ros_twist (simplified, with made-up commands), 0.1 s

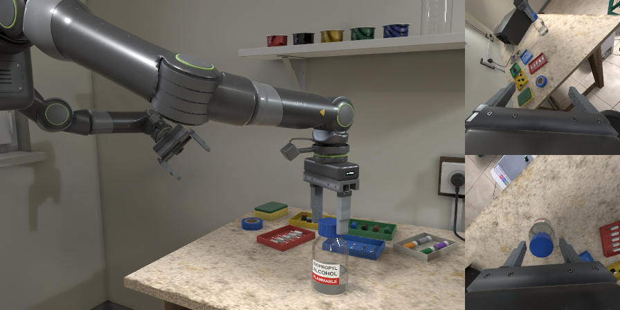R 370 -697 859, 0 0 -100, 54 84 0, 67. L 579 -199 904, -10 -84 -53, -60 48 -64, 110. Camera -387 -962 1122, 83 53 -16, 54 -84 -2

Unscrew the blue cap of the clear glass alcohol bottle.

right_twist: {linear: {x: 0.000, y: 0.006, z: -0.009}, angular: {x: 0.00, y: 0.00, z: 0.00}}
right_gripper: {position: 0.064}
left_twist: {linear: {x: 0.000, y: 0.000, z: 0.000}, angular: {x: 0.00, y: 0.00, z: 0.00}}
left_gripper: {position: 0.110}
